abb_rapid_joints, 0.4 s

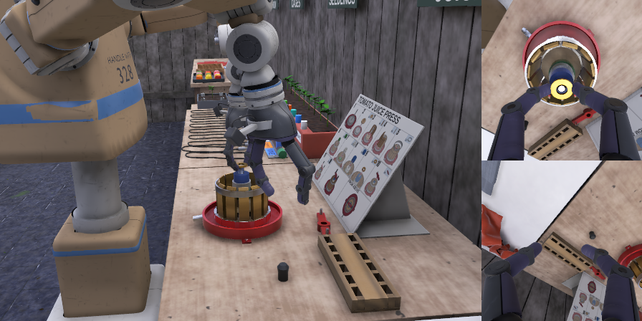R joints 119 52 -115 124 -73 2 33, 375 -321 256, 21 2 -98, -59 80 -11, 56, tips 0 -37 146, 0 36 146. L joints 101 6 -113 102 -67 6 51, 340 101 165, -1 1 -100, 70 71 0, 25, tips 0 21 145, 0 -20 146. Torso joints 591. Base. Camera 252 -998 533, 7 95 -31, 100 -9 -2
T_ROB_R: MoveAbsJ [118.6,52.1,-115.3,123.9,-73.1,1.8,32.7], vmax, fine, tool0;
T_ROB_R: g_MoveTo 56.2;
T_ROB_R: Set_thumb [0.0,-36.6,145.8];
T_ROB_R: Set_index [0.0,36.2,146.4];
T_ROB_L: MoveAbsJ [101.2,5.8,-113.3,102.3,-66.7,6.2,50.8], vmax, fine, tool0;
T_ROB_L: g_MoveTo 24.8;
T_ROB_L: Set_thumb [0.0,21.2,145.4];
T_ROB_L: Set_index [0.0,-20.2,146.0];
Set_torso [591.5];
Set_base [0.0,0.0,0.0];

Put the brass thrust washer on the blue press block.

T_ROB_R: g_MoveTo 56.7;
T_ROB_L: MoveAbsJ [99.7,5.2,-114.1,101.2,-66.1,5.1,50.2], vmax, fine, tool0;
T_ROB_L: g_MoveTo 10.2;
T_ROB_L: Set_thumb [0.0,10.6,141.7];
T_ROB_L: Set_index [0.0,-5.4,140.5];
